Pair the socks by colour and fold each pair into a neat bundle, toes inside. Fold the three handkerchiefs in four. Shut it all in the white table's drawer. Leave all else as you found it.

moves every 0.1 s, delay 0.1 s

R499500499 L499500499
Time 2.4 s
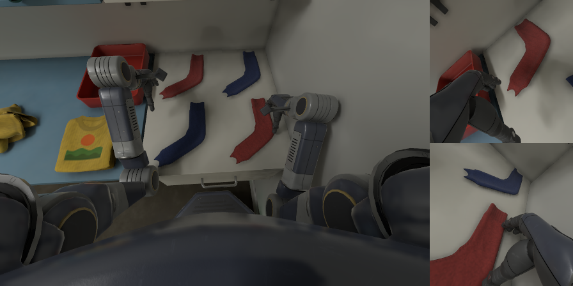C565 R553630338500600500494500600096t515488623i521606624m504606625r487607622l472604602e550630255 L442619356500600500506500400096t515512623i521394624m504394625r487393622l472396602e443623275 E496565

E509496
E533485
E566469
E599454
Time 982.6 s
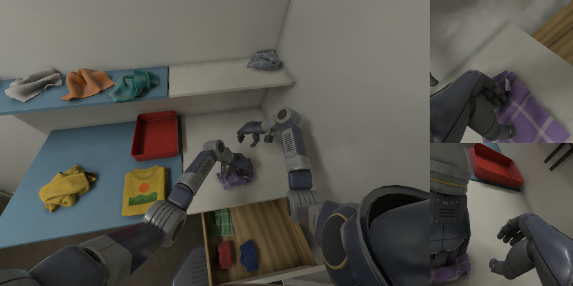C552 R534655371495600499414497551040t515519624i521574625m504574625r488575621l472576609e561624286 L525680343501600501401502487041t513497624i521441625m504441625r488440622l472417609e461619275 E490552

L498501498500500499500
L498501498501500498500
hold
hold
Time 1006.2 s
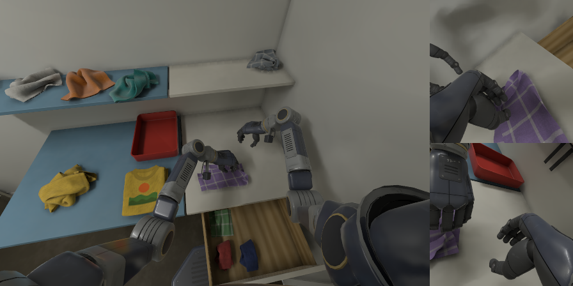C552 R534655370495600499414497551040t515519624i521574625m504574625r488575621l472576609e561624286 L513672343516599503403516483014t515467624i521439626m504439625r487439621l472436609e454626267 E490552

L502503501499500504500
L502503502499500505500
L502503502500499505500
L502504501500499504500
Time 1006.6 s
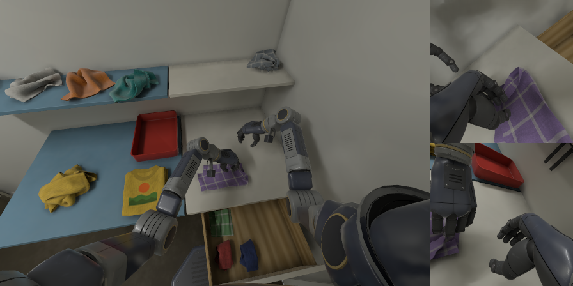C552 R534655371495600499414497551040t515519624i521574625m504574625r488575621l472576609e561624286 L514674345508600501402509482014t515467624i521439626m504439625r487439621l472436609e455624270 E490552

L502504501499499504500
L502503501499499504500
L501503500500500503500
L501502500500500502500
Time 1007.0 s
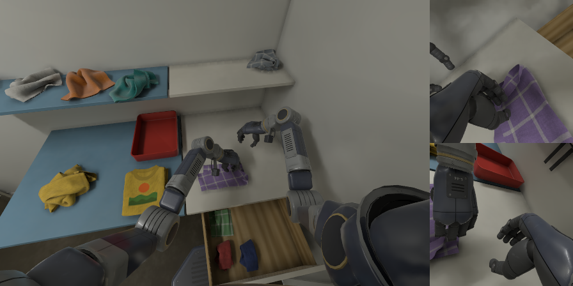C552 R534655371495600499414497551040t515519624i521574625m504574625r488575621l472576609e561624286 L515676346502600500402502481014t515467624i521439626m504439625r487439621l472436609e457622272 E490552

hold
hold
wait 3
L499502498
L500505498
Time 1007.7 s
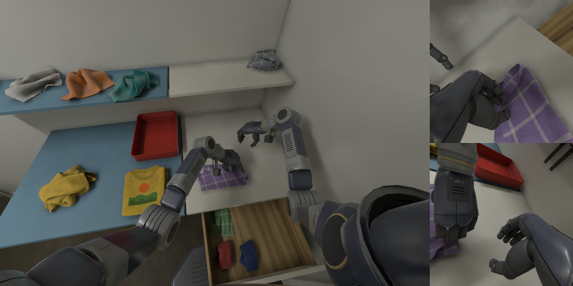C552 R534655370495600499414497551040t515519624i521574625m504574625r488575621l472576609e561624286 L515676346501600500402501481014t515467624i521439626m504439625r487439621l472436609e457621273 E490552

L500506499
L500504499
hold
L499500498
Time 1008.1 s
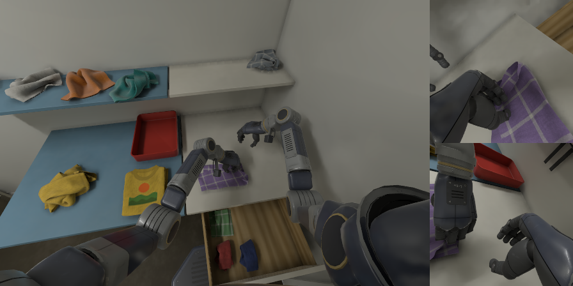C552 R534655370495600499414497551040t515519624i521574625m504574625r488575621l472576609e561624286 L516679346501600500402501481014t515467624i521439626m504439625r487439621l472436609e458621273 E490552

hold
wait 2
L499500499
L499501499
hold
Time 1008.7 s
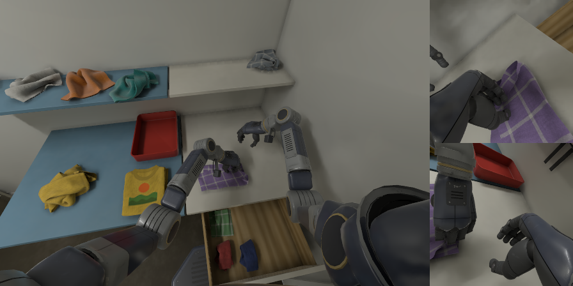C552 R534655370495600499414497551040t515519624i521574625m504574625r488575621l472576609e561624286 L515679346501600500402501481014t515467624i521439626m504439625r487439621l472436609e458621273 E490552

L499500498
L500500498
L500501498
hold
L499501498
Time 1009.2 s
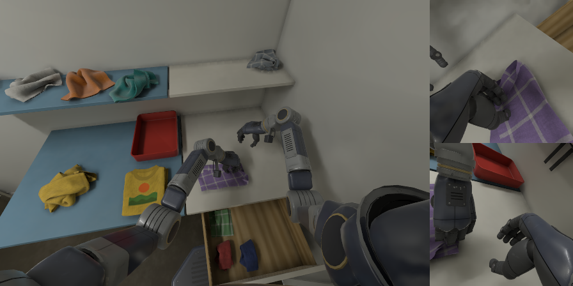C552 R534655370495600499414497551040t515519624i521574625m504574625r488575621l472576609e561624286 L516680346501600500402501481014t515468624i521439626m504439625r487439621l472436609e458621273 E490552

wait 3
L500502499t500509500i500491500m500490500r500492500l500492500
L501502499t500520500i500480499m501481500r500486500l500484500
L502502498t499528499i500472498m501472499r500480500l501483500
L502501498t500527498i500474497m501475498r500485500l501487499
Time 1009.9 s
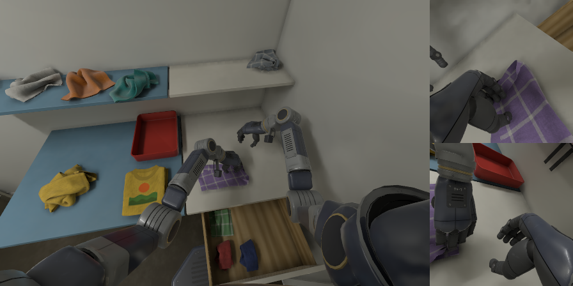C552 R534655371495600499414497551040t515519624i521574625m504574625r488575621l472576609e561624286 L516680347501600500402501481026t515473624i521432625m504432625r487432622l472428610e458621274 E490552

L501501498t500522498i500482498m501482498l500493499
L501501499t500514498i500493499m500490499
L502501499t500488501i500510502m499502501r500501500l500501500
L503500499t501465498i500523501m499512501
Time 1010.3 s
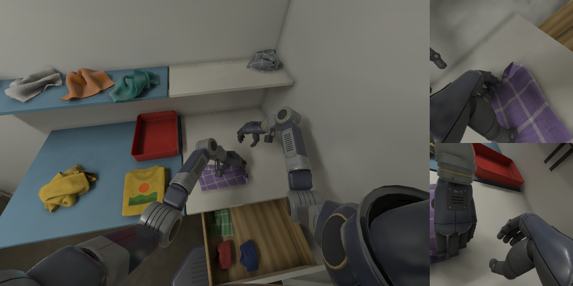C552 R534655371495600499414497551040t515519624i521574625m504574625r488575621l472576609e561624286 L518680347501600500402501481080t515501622i521406623m505406623r487417622l472415609e459620274 E490552

L503500498t503450492i500530499m499517501
L502501498t503460491i500523498m500514500r500501500
L501501499t502479493i500516497m500514499r500509500l500508500
L501501499t498533507i500482502m500496502r500498500l500497500
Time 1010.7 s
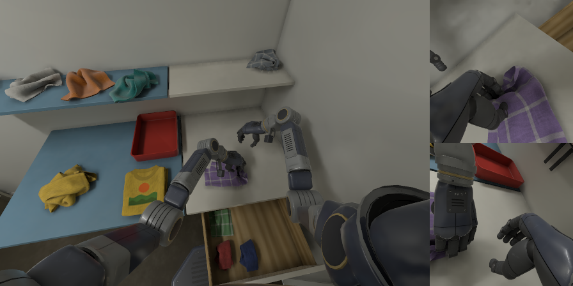C552 R534655371495600499414497551040t515519624i521574625m504574625r488575621l472576609e561624286 L519680347501600500402501481008t517453616i521437623m504423624r487419622l473417609e459620275 E490552

L502500499t497541509i500477503m500491503l500496500
L502500498t498537506i500479502m500487503l500495500
L502502498t499515500i500490500m500490501l500498500
L502502498t500506499i500497500m500493501
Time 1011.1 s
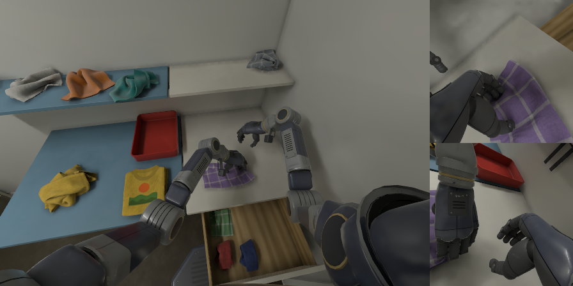C552 R534655371495600499414497551040t515519624i521574625m504574625r488575621l472576609e561624286 L520680348501600501402502481058t515490625i521416625m504418625r487417622l472415609e460619276 E490552

Lt500501500i500501500
Lt500498500
Li500502500m500497501
Lm500498501
hold
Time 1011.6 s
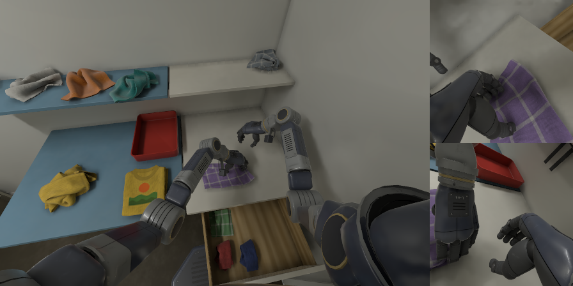C552 R534655371495600499414497551040t515519624i521574625m504574625r488575621l472576609e561624286 L521680348502600501402502481061t515491624i521416625m504415625r487417622l472414609e461619276 E490552

Lt500499500m500499501
Lt500504500i500495500m500493500r500495500l500495500
L499503498500500500500t500513500i500487500m500483500r500486500l500489497
L500503498500500499500t500520499i500481499m500472498r500481500l500485494
Lt501520498i500485499m500471497l500488494
L501502498t501517497r501492500l500492496
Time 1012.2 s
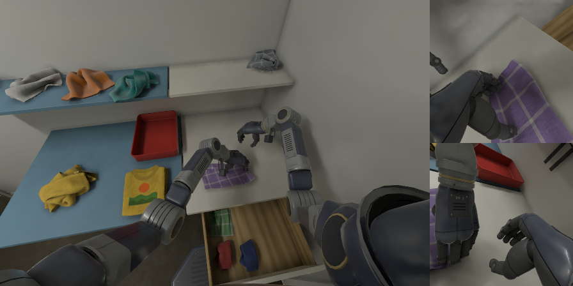C552 R534655371495600499414497551040t515519624i521574625m504574625r488575621l472576609e561624286 L522680348503600501402503481083t514500625i521404626m504400626r487404622l472404606e461619276 E490552

L502502498t501511496i500496499m500501500r500495500l500496498
L501501498m500509502r500496500
L501500499500500499500t501501499m500510502
L502499499t501498501i500499500
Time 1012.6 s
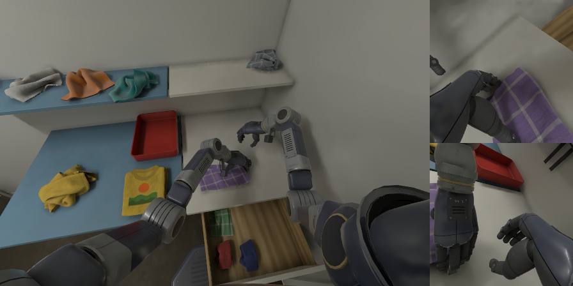C552 R534655371495600499414497551040t515519624i521574625m504574625r488575621l472576609e561624286 L522681347502600500402502481096t515518620i521395624m504389624r487394622l472396602e461618276 E490552

L502499499t500497502m500503501
L503499499t500496502
L503499499t500495502
L502500498t500495502
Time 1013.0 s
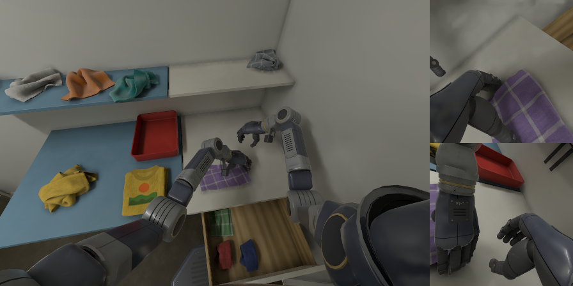C552 R534654371495600499414497551040t515519624i521574625m504574625r488575621l472576609e561624286 L524681348503600500402503481096t515517621i521394624m504394625r487393622l472396602e462617277 E490552

L502500498t500495502
L502500499t500494502
L502500499t500494502
L502500498t500494502
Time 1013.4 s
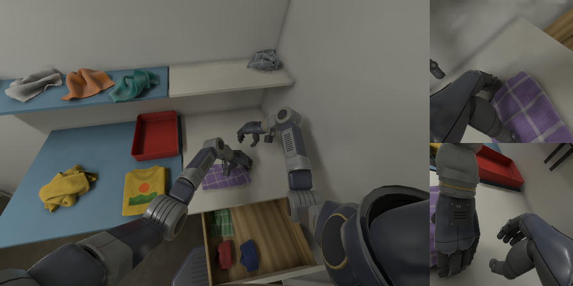C552 R534655371495600499414497551040t515519624i521574625m504574625r488575621l472576609e561624286 L525680348503600500402503481096t515515622i521394624m504394625r487393622l472396602e463616278 E490552

L501500498
L500500498t500495502
L500501498
hold
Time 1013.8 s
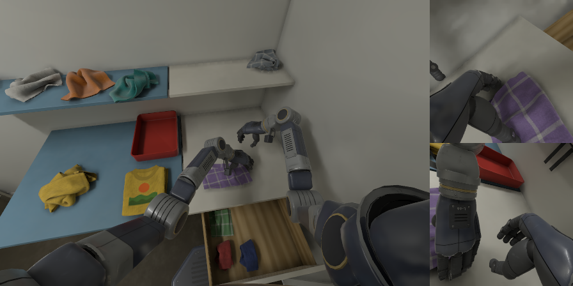C552 R534655371495600499414497551040t515519624i521574625m504574625r488575621l472576609e561624286 L526680348502600500402502481096t515513623i521394624m504394625r487393622l472396602e463616278 E490552

hold
Lt501495501
L498500498t501493502i500508501m500504500r500504500l500503502
L498495498t500487502i500516501m500512500r500512500l500509505
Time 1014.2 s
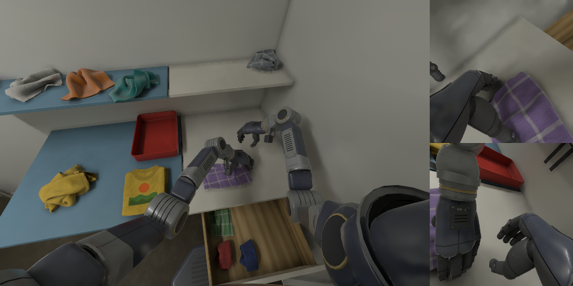C552 R534655371495600499414497551040t515519624i521574625m504574625r488575621l472576609e561624286 L527680349502600500402502481096t515512623i521394624m504394625r487393622l472396602e464615279 E490552

L498488498t500484501
L498482498i500512500m500511500r500511500l500509504
L498480498500499499500t500491499i500511500m500512500r500512500l500509503
L494480499500495498500t500495500i500506500m500512500r500512500l500509502
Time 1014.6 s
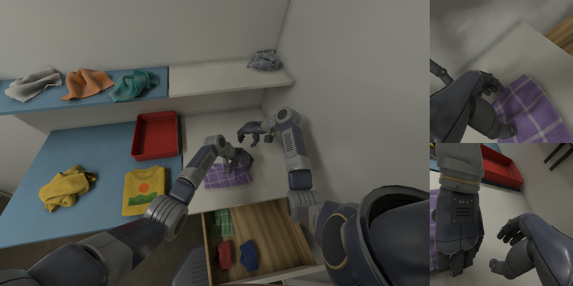C552 R534655370495600499414497551040t515519624i521574625m504574625r488575621l472576609e561624286 L526675348503600500402503481071t515495624i521412625m504408626r487407622l472407608e463617277 E490552

L488481499499490497500t500493500i500505500m500510500r500510500l500507501
L481484498499488497500r500505500l500505500
L475485498499488497500t500496500
L471487499499488497500t500497500i500503500m500502500r500501500
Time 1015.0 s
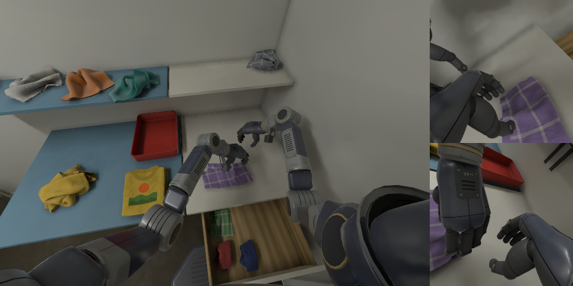C552 R534655370495600499414497551040t515519624i521574625m504574625r488575621l472576609e561624286 L520667348507600500406507466054t515488624i521419625m504419626r487418622l472416609e459621273 E490552

L470488499499488497500t500489499i500507499m500504499
L471490499499488496500t500499500i500501500m500500499
L473491498499488496500i500498500m500499500
L474492497499488497500
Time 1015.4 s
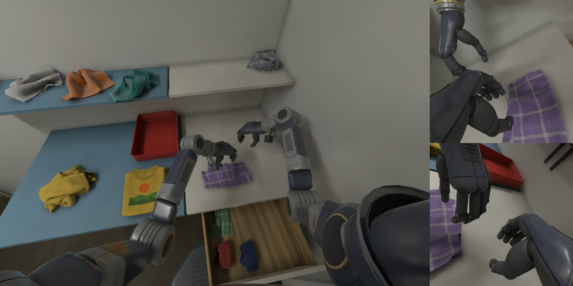C552 R534655370495600499414497551040t515519624i521574625m504574625r488575621l472576609e561624286 L508662348513599501415511449046t515483624i521423625m504421625r487419622l472417609e454626265 E490552

L474492497499487497500
L474492497499487496500
L473493498499487496500t500501500
L473494497499487497500
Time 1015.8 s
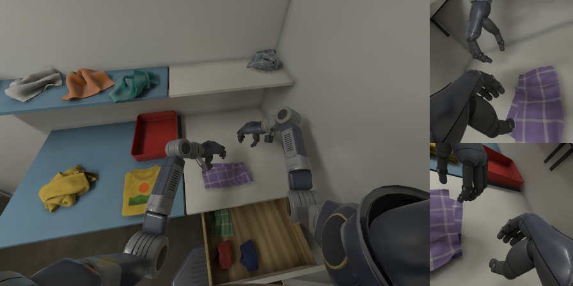C552 R534655371495600499414497551040t515519624i521574625m504574625r488575621l472576609e561624286 L497658348518598502427515433051t515486624i521420625m504420625r487419622l472417609e450630258 E490552

L473495496499487497500
L475496496499488497500
L477497497499489497500
L481499497499491497500
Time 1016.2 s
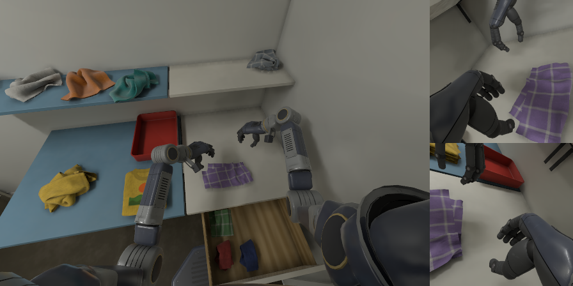C552 R534655371495600499414497551040t515519624i521574625m504574625r488575621l472576609e561624286 L486656347522597505442517420052t515487624i521420625m504420625r487419622l472417609e447632252 E490552

L485500497500494498500
L491499498500497499500
hold
hold
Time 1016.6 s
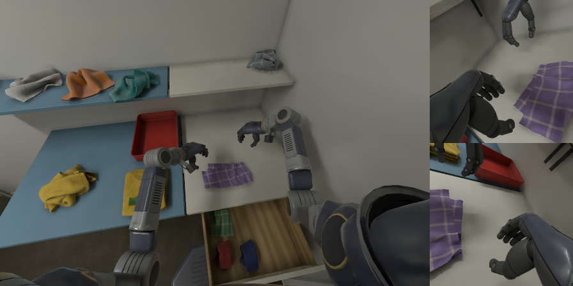C552 R534655371495600499414497551040t515519624i521574625m504574625r488575621l472576609e561624286 L481656347525597506450518416052t515487624i521420625m504420625r487419622l472417609e446633248 E490552

hold
hold
hold
L500501499
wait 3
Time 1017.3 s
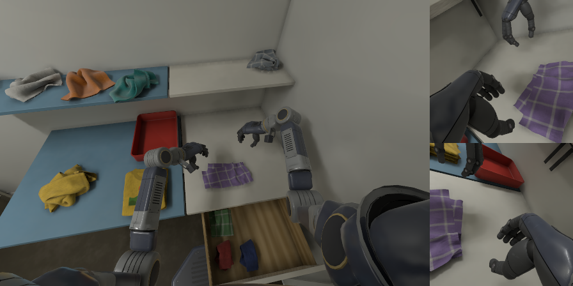C552 R534655371495600499414497551040t515519624i521574625m504574625r488575621l472576609e561624286 L481656347524597506449518416052t515487624i521420625m504420625r487419622l472417609e446633248 E490552

L500500498500496500500t500495500i500505500m500505500r500505500l500505500
L500500498499492501500
L500501498498489501500t500495500i500505500m500505500r500505500l500505500
L499502498498487501500t500499500i500501500m500501500r500504500l500503500
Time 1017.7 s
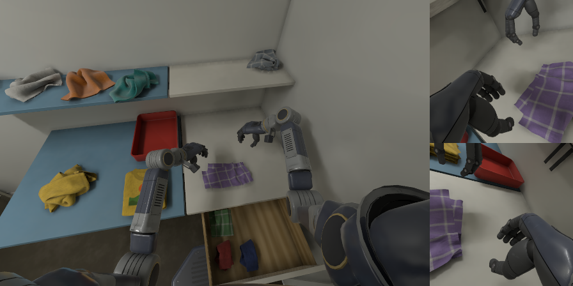C552 R534655371495600499414497551040t515519624i521574625m504574625r488575621l472576609e561624286 L481656347523597506456516412044t515483624i521424625m504424625r487423622l472422609e446633247 E490552

L499503498497485501500t501490498i500505499m500503499
L500503498497483501500t500498500i500502500m500502500
L500504498497483502500t501490498i500505499m500503499
L500505498497483502500t499503501i500499501m500499501
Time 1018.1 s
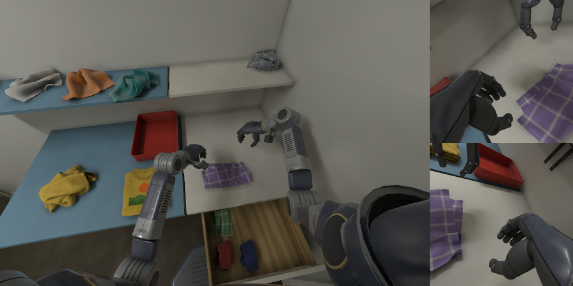C552 R534655371495600499414497551040t515519624i521574625m504574625r488575621l472576609e561624286 L481658346520598507478511403035t515477624i521428625m504427625r487426622l472424609e446634245 E490552

L500505498497483501500m500500501
L500506497497483501500m500500501
L500506498497483502500t500502500
L499506498497483502500
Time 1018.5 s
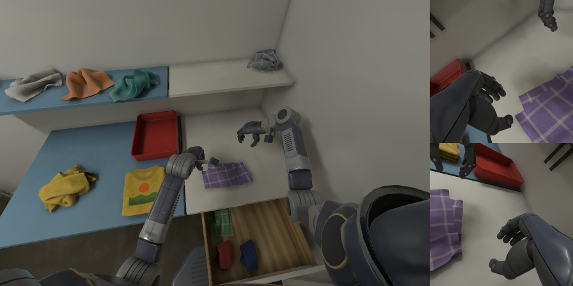C552 R534655371495600499414497551040t515519624i521574625m504574625r488575621l472576609e561624286 L481660346515599507504507400037t515479624i521427626m504427626r487426622l472424609e447634244 E490552

L499506498497483501500
L500507498497483501500
L500506498497483501500
L500507498497483501500
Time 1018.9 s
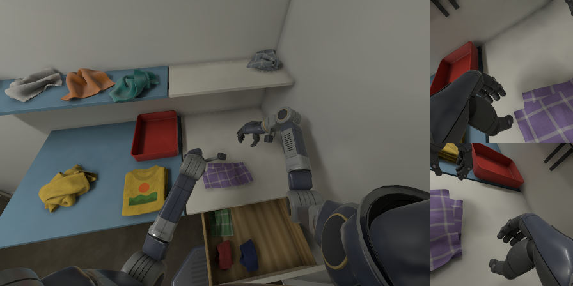C552 R534655371495600499414497551040t515519624i521574625m504574625r488575621l472576609e561624286 L481663346512599506527503404037t515479624i521427626m504427626r487426622l472424609e450633246 E490552

L500508498497483502500
L500509498497483502500
L500510498497483501500
L499510498497483501500
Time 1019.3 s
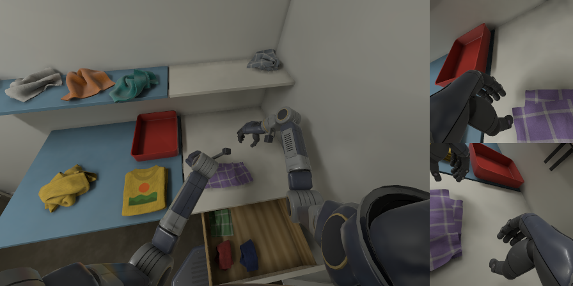C552 R534655371495600499414497551040t515519624i521574625m504574625r488575621l472576609e561624286 L481667345508600504554499416038t515479624i521427626m504427626r487426622l472424609e454632250 E490552

L499511498497483502500e518492514
L499512498497483502500
L500512497497484501500
L500511497497486501500
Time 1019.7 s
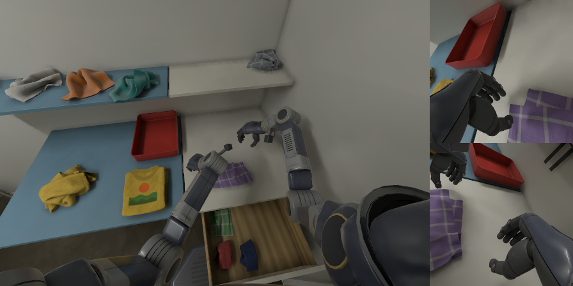C552 R534655371495600499414497551040t515519624i521574625m504574625r488575621l472576609e561624286 L481672345505600501572497430038t515479624i521427626m504427626r487426622l472424609e460629255 E490552

L500509498498489501500
L499506499499492501500
L499503498499495500500
hold
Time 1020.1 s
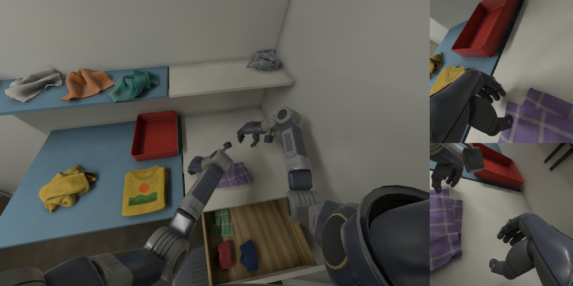C552 R534655371495600499414497551040t515519624i521574625m504574625r488575621l472576609e561624286 L481676344503600499584497445038t515479624i521427626m504427626r487426622l472424609e464627259 E490552

hold
hold
L498505499
L498509500
L498508499
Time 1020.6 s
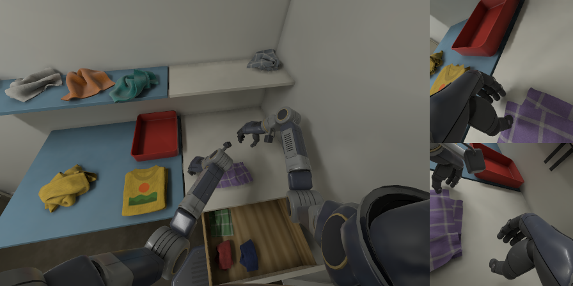C552 R534655371495600499414497551040t515519624i521574625m504574625r488575621l472576609e561624286 L481677344504600498584496446038t515479624i521427626m504427626r487426622l472424609e464626259 E490552

L499506499
L499504499
L499502499
Lm500499500
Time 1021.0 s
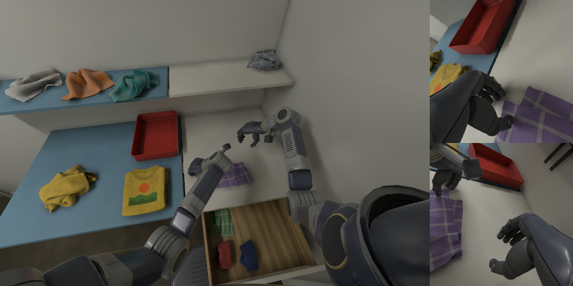C552 R534655371495600499414497551040t515519624i521574625m504574625r488575621l472576609e561624286 L481680344503600498584496446037t515479624i521427626m504428626r487426622l472424609e464626259 E490552

hold
hold
Lm500499500
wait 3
Li501499500
Lm499499500
hold
hold
Lm500499500
Li500499500
hold
hold
L500501498t500492500i500507500m501508500r500506500l501505500
L501501497t500496500i500501500m501501500r500505500l501506500
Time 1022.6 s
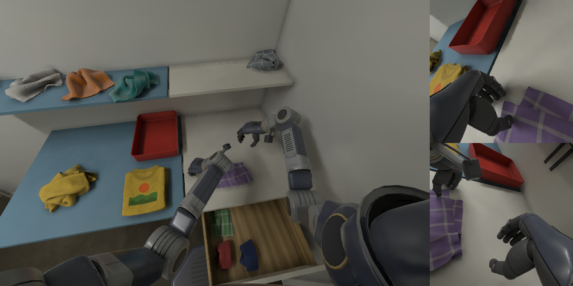C552 R534655371495600499414497551040t515519624i521574625m504574625r488575621l472576609e561624286 L481680345503600499584496446038t515479624i521427625m504426625r487427622l472424609e464626260 E490552

L502502496t501483496i500509498m500504499r500505500l500506500
Lt503470489i499517495m500507497r500505500l500506500
L501501496t504463483i499522493m500512496l500504500
L502500497t503474487i499516495l500503500
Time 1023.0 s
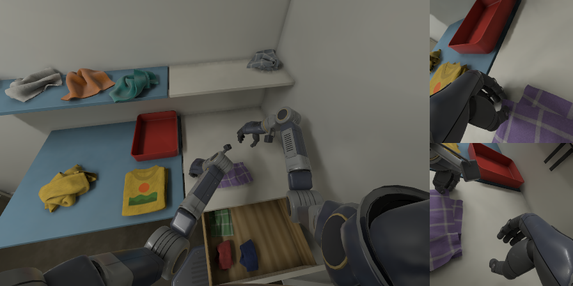C552 R534655371495600499414497551040t515519624i521574625m504574625r488575621l472576609e561624286 L482680344503600498584496446003t517455618i521441622m504434623r487434622l472432609e464626259 E490552

L502500497t502484492i500512496m500507499r500504500l500504500
L502500497t502489495i500512496m500504500r500504500l500504500
Lt502492498i500512497m500502501r500505500l500505500
Lt501498500i499510498m500501501r500505500l500504500
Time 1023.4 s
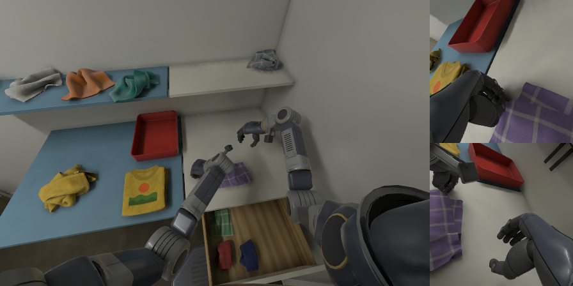C552 R534655371495600499414497551040t515519624i521574625m504574625r488575621l472576609e561624286 L483680343504600498584496446000t517448616i522441623m504443622r487438622l472437609e464626259 E490552

Lt500503503i499506499m500499502l500504500
Lt499506504i499505500r500504500l500504500
Lt499508504i499503499
Lt500508504i500502500m500499501r500502500l500502500
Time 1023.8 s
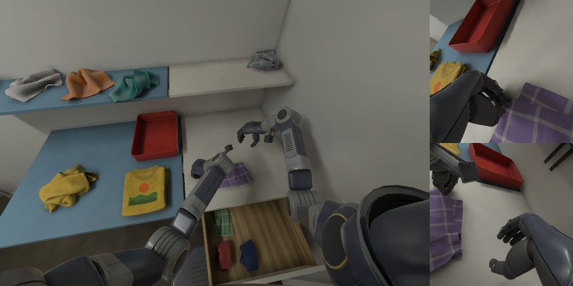C552 R534655371495600499414497551040t515519624i521574625m504574625r488575621l472576609e561624286 L483680343504600499584496446000t515453620i521442625m504442624r487444622l472442609e464626259 E490552

Lt500506502r500502500l500502500
L499501498t500505502i500500501
Li500499501
Lt500510502i500492501m500495501r500492499l501491500
Li500491501l501493500
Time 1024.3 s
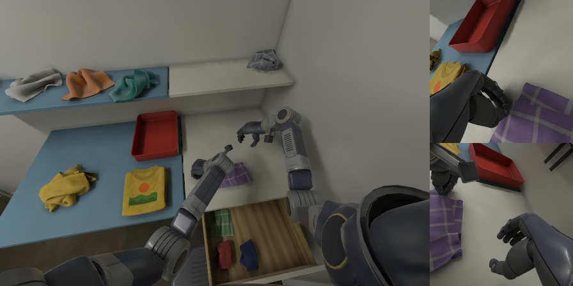C552 R534655371495600499414497551040t515519624i521574625m504574625r488575621l472576609e561624286 L483680343504600499584496446003t515460623i521444625m504442624r487446622l472444609e464626259 E490552

Lt500508501i500490501r500491500l501493500
Li500491501m500496501l500496500
Lt500503500i500492501
Lm500497501
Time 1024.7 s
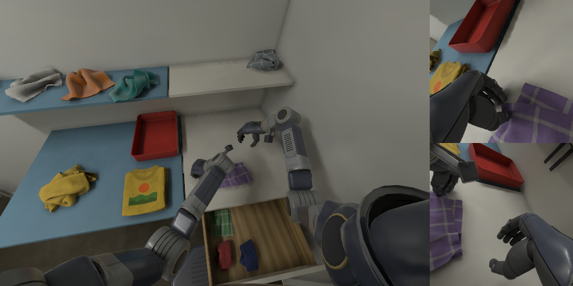C552 R534655371495600499414497551040t515519624i521574625m504574625r488575621l472576609e561624286 L483680343504600499584496446017t515469624i521437625m504438625r487436622l473436609e464626259 E490552

Lt500501500i500495502m500497501
hold
Lt500499500i501496502
hold
hold
Lm499499500
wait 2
L499501499
L499499499m500501500
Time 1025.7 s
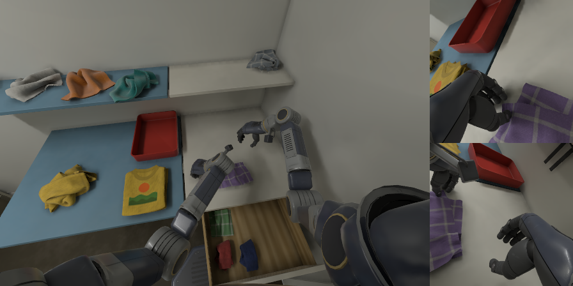C552 R533654365495600499414497551040t515519624i521574625m504574625r488575621l472576609e560623281 L482679338503600499584496446019t515470624i521436625m503435625r487436622l473434609e463626254 E490552

Li500496501
hold
Li500499500m501501500
hold
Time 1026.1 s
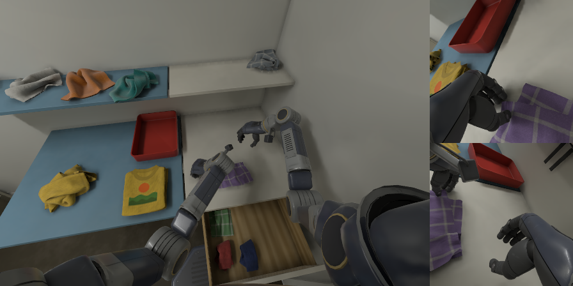C552 R534655371495600499414497551040t515519624i521574625m504574625r488575621l472576609e561624286 L483680343504600498584496446020t515470624i521434626m503436625r487436622l473434609e464626259 E490552

L500500498t500496500i500507499m500505500r500505500l500505500
L501499497i500508499m500505500
L502499497t500496500m500505500r500506500l500506500
L503499497t500496500i500506500m500505500r500506500l500506500
L504499496t500496500i500505500m500505500r500506500l500506500
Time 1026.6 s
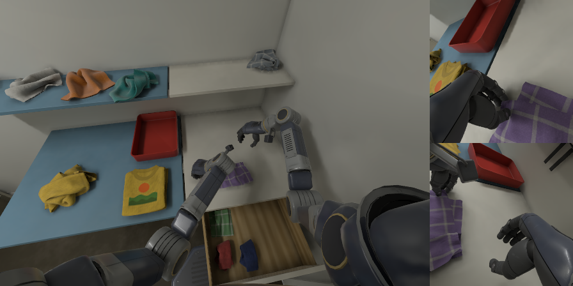C552 R534655371495600499414497551040t515519624i521574625m504574625r488575621l472576609e561624286 L484680343504600498584496446010t515466624i521441625m504441625r487441622l472440609e464626259 E490552

L503500496t500496500i500505500m500505500r500506500l500506500
L503500496t500496500i500506500m500505500r500506500l500506500
Lt500496500i500505500m500505500r500506500l500506500
Lt500496500i500506499m500506500r500505500
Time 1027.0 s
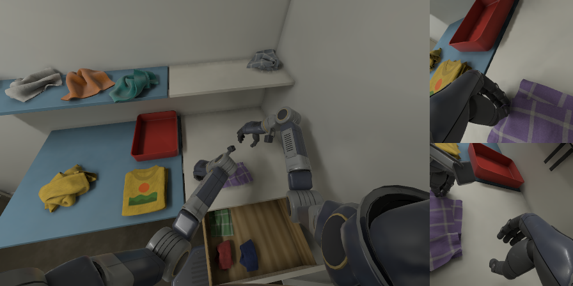C552 R534655371495600499414497551040t515519624i521574625m504574625r488575621l472576609e561624286 L485680342504600498584496446000t515462624i521446626m504447626r487448622l472446610e465626258 E490552

Lt500495500i500506498m500505499
Lt500494499
Lt500492499m500503499
Lt501487496i498506498m501504498
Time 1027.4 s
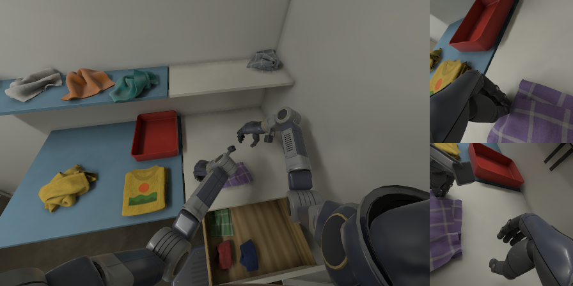C552 R534655371495600499414497551040t515519624i521574625m504574625r488575621l472576609e561624286 L485680341504600498584496446000t515461625i522449626m504451626r487453622l472450610e465626258 E490552

Lt503472487i497515494m501508496
Lt505460476i496523489m502513493
Lt506459475i498525487m501513492
hold
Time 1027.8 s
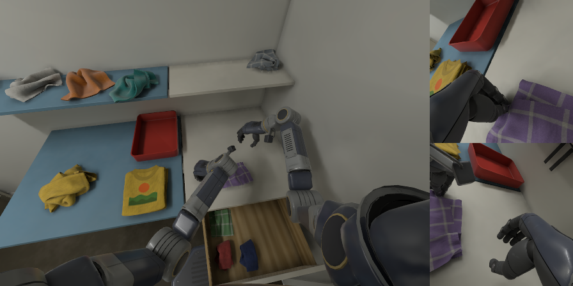C552 R534655371495600499414497551040t515519624i521574625m504574625r488575621l472576609e561624286 L485680341504600498584496446000t513456624i520449626m503452626r487453622l472451610e465626258 E490552

Lt508463477
hold
Lm501515492
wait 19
L499499499
L499497499
